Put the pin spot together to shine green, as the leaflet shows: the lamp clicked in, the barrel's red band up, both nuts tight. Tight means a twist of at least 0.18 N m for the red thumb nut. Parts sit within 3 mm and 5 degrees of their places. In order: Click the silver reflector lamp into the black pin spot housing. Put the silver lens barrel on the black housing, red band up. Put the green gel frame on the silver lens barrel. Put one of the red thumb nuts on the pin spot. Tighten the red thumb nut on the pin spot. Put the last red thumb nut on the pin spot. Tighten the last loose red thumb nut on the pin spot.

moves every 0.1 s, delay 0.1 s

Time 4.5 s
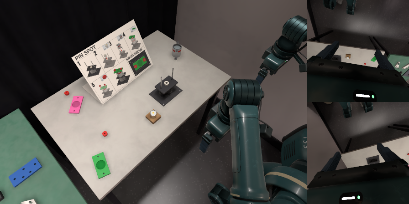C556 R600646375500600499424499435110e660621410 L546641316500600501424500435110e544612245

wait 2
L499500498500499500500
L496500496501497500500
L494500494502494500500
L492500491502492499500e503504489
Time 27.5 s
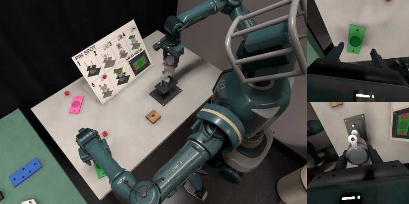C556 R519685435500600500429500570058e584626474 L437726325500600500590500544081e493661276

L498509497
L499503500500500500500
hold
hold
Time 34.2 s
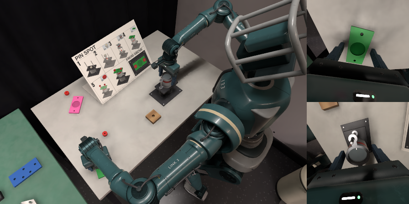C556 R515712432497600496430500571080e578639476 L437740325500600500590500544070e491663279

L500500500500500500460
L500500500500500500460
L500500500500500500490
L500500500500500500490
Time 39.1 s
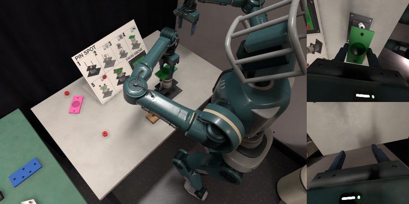C556 R544687502500600499430500571080e619638491 L514694431500600499571500430055e482647364

L502509503501500500500
L501508501e500499500
L500505500e500499500
hold
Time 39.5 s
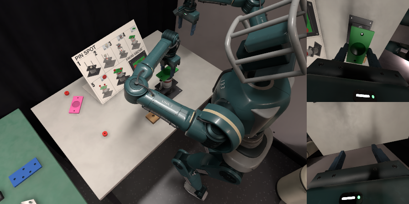C556 R544686502500600499429500571080e619638491 L515698433500600500571500430055e482648366

hold
hold
L500504500
L500509500
L500511500
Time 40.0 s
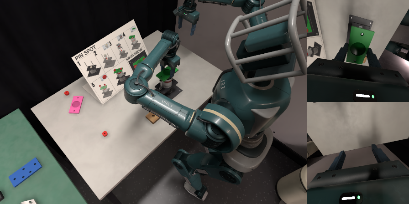C556 R544687502500600499429500571080e619638491 L515699433500600500571500430055e482649366

L501510500
L500506500
L500502500
hold
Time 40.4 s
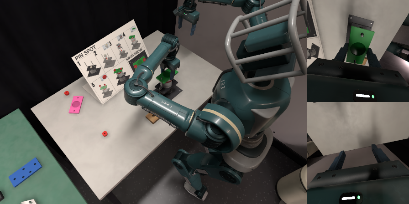C556 R544687502500600499430500571080e619638491 L515702433500600500571500430055e482650366

hold
L500501500500500500522
hold
hold
hold
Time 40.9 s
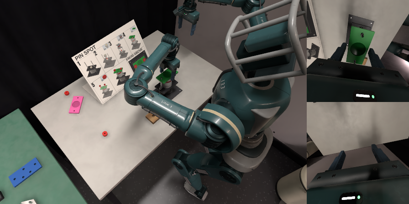C556 R544687502500600499430500571080e619638491 L515703433500600500571500430076e482650366

hold
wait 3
L500491500
L498483498500499500500
L489479490500494500500
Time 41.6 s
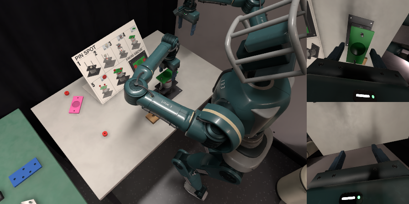C556 R544687502500600499429500571080e619638491 L515700433500600500571500430077e482649365

L478482480500488500500
L468493471500484500500
L463504466500481500500
L461511464500480500500
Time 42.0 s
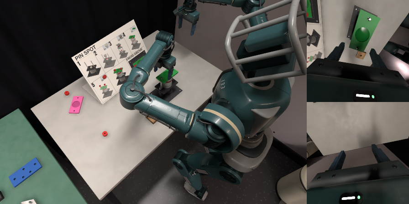C556 R544687502500600499429500571080e619638491 L505695423500600500583500445077e477648351

L461512465499479500500
L461512465499479500500
L462512465500479500500e496504458
L462513465500476500500
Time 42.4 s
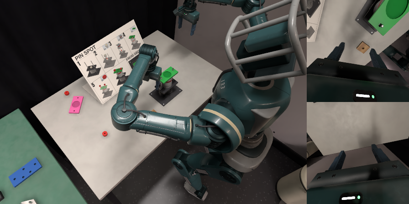C556 R544687502500600499430500571080e619638491 L488700408500600500596500473077e473651332

L462513466500474500500
L461516466499472500500
L461517466499470501500
L462518467500467501500
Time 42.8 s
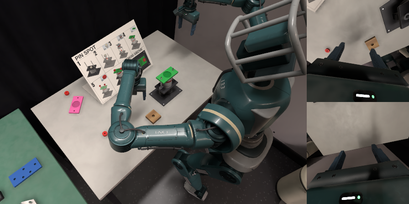C556 R544687502500600499429500571080e619638491 L471707393500600500599500513077e474655317

L462519467500465500500
L463520469500464500500
L462521469499463501500
L462521469500463501500
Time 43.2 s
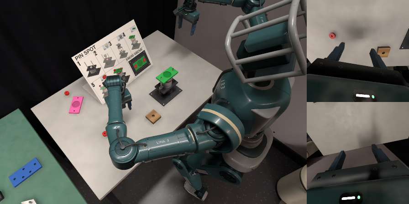C556 R544687502500600499429500571080e619638491 L455715379500600500579500561077e476659306

L463521469500464501500e505504487
L467521472500467501500
L474521478500473500500
L483521485500483500500
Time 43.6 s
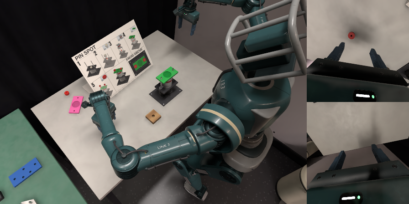C556 R544686502500600499429500571080e619638491 L441723368500600500543500590077e477660303

L492517493500492501500
L497509498
hold
hold
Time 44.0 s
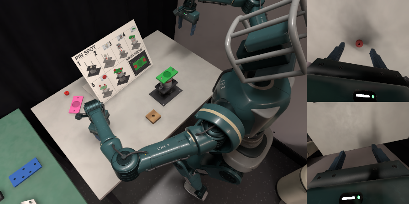C556 R544687502500600499430500571080e619638491 L436730363500600500527500596077e477662302

hold
L500500500
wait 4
L500505502500500499473
L499510504
L499515503
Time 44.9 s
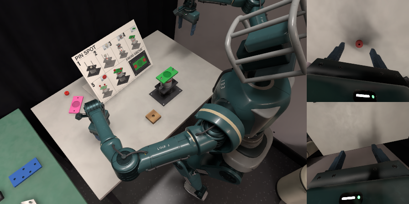C556 R544686502500600499429500571080e619638491 L436731364500600500527500596075e477663302

L500517501
L501517501
L500513501
L500507500
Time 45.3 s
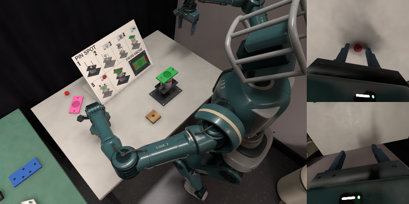C556 R544687502500600499429500571080e619638491 L436738365501600500527500596050e476665305

hold
hold
L500500499500500500460
L500500500500500500460
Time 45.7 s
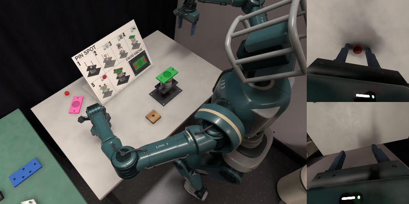C556 R544687502500600499429500571080e619638491 L436739364500600500527500596049e476666305

L500500500500500500460
L500500500500500500460
hold
hold
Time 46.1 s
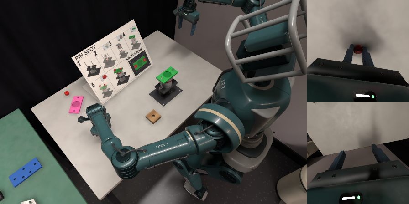C556 R544687502500600499429500571080e619638491 L436739365500600500527500596025e476666305

hold
hold
L500492500
L501482501500499500500
L507470507500496501500
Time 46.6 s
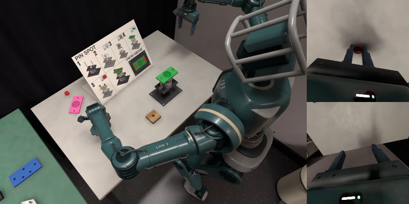C556 R544687502500600499429500571080e619638491 L436736365500600500527500596025e477665304

L515464513500493500500
L524465521500489500500e498487503
L532472527499486500500e497488509
L536476531499484500500e496491513
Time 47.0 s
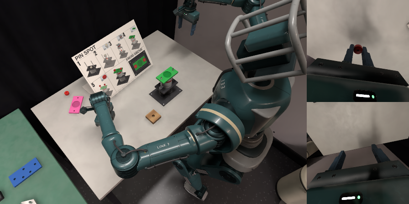C556 R544686502500600499429500571080e619638491 L446722373499600500512500599025e476660305

L537477531500484500500e495493517
L537477531500484499500e495492519
L537477531500483499500e495488523
L537477531500483500500
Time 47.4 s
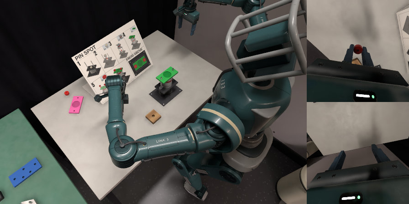C556 R544686502500600499429500571080e619638491 L462712386500600500487500599025e474656313

L537478532500484500500
L537479532500485500500
L538480533500486500500
L538481533501487500500
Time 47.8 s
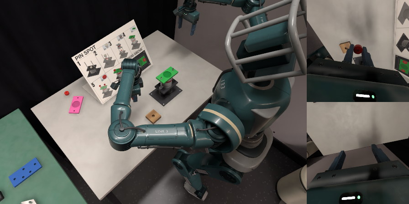C556 R544686502500600499429500571080e619638491 L476704398500600499468500595025e473652322

L538483534501487500500
L538484534500488500500
L538485534500489499500
L538486535500490500500e511485542
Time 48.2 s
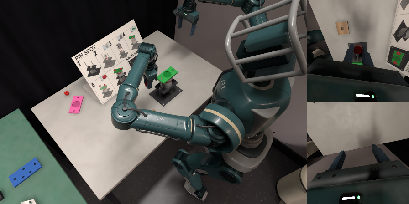C556 R544687502500600499429500571080e619638491 L495695415500600499449500586025e475646344

L538487535501490500500
L539487536501491500500
L538487535500491500500
L536488533500491500500
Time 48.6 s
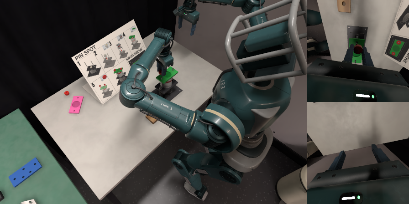C556 R544687502500600499429500571080e619638491 L512690430500600499437500578025e482640362

L533490530501492500500
L525495523501494500500
L515501514500496500500
L507502506
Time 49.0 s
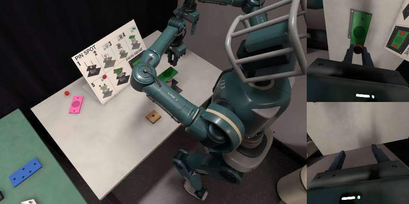C556 R544687502500600499429500571080e619638491 L522687440500600499430500572025e490638373

hold
hold
hold
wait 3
L500506500
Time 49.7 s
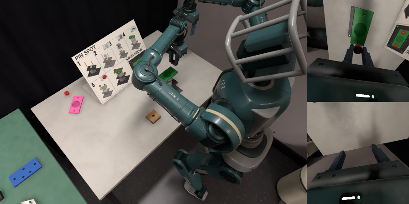C556 R544687502500600499429500571080e619638491 L523687440500600500430500572025e490638374

L500512500
L501517501
L501518501501500500500
L501515500
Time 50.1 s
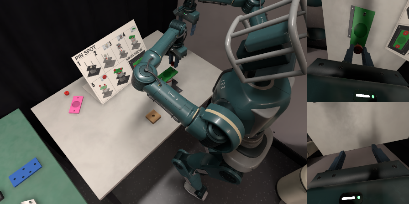C556 R544687502500600499429500571080e619638491 L523693441500600500430500572025e490641374

L500511500
L500507500
L500506500
L500504500
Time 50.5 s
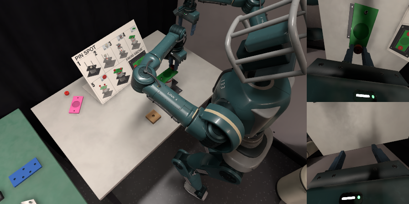C556 R544687502500600499430500571080e619638491 L523697441500600500430500572025e489643374

hold
hold
L500503500
L500506500
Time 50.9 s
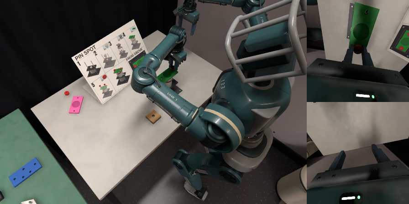C556 R544687502500600499430500571080e619638491 L523698441500600500430500572025e489643374

L500505500
hold
hold
L500503500500524500500
L500503500500548500500
